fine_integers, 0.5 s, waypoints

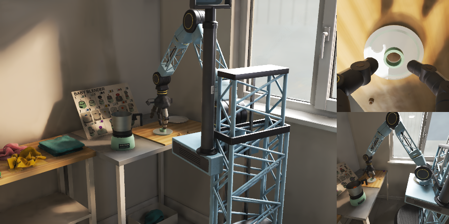R 676 -7 73, 0 -1 -100, 98 -19 0, 47, tips 0 -36 176, 30 125 157, 0 34 178, -30 125 157. Base. Camera -1301 1128 776, 83 -49 -27, -51 -86 0
67608,-725,7269,24184,19946,-116,4669,0,-3600,17600,3034,12465,15681,0,3399,17841,-3034,12466,15688,0,0,0

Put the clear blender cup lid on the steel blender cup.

67923,-957,4643,24187,19945,-114,4680,0,-3615,17594,3034,12473,15673,0,3407,17835,-3034,12459,15695,-1,1,0
